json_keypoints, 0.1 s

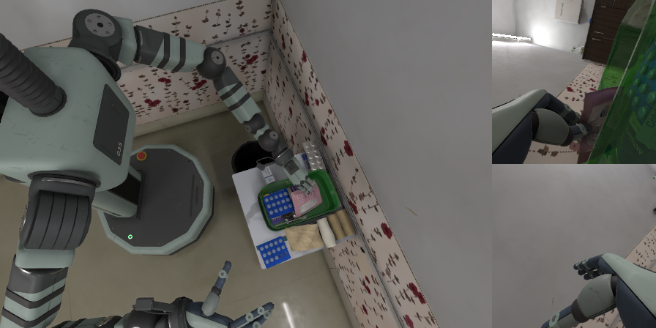R 429 -325 957, 66 74 7, 72 -66 19, 81, tips 13 -10 103, 18 89 104, 3 90 105, -11 90 102. L 622 -62 612, 63 -37 -68, -22 75 -62, 0, tips 15 -31 105, 17 -44 106, 3 -37 103, -11 -39 103. Camera 431 -283 1495, -1 33 -94, 100 1 -1
{"right": {"points": [349.8, -414.6, 948.6, 393.1, -291.9, 947.6, 465.9, -358.6, 966.9], "thumb": [12.5, -10.3, 103.3], "index": [17.8, 89.0, 104.3], "middle": [3.3, 89.6, 105.3], "ring": [-10.5, 89.9, 102.2]}, "left": {"points": [546.0, -17.7, 693.2, 619.9, -55.0, 605.7, 624.4, -70.0, 618.1], "thumb": [15.5, -31.2, 105.1], "index": [17.3, -44.4, 106.0], "middle": [3.4, -37.2, 103.4], "ring": [-10.8, -38.5, 102.6]}}

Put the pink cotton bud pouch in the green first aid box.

{"right": {"points": [350.0, -414.4, 948.7, 393.2, -291.7, 947.6, 465.9, -358.4, 967.1]}, "left": {"points": [546.1, -18.2, 691.0, 620.1, -55.4, 603.6, 624.5, -70.4, 616.1], "thumb": [13.7, -46.0, 99.8], "index": [17.1, -33.7, 101.7], "middle": [3.9, -37.1, 103.3], "ring": [-10.7, -39.3, 102.5]}}
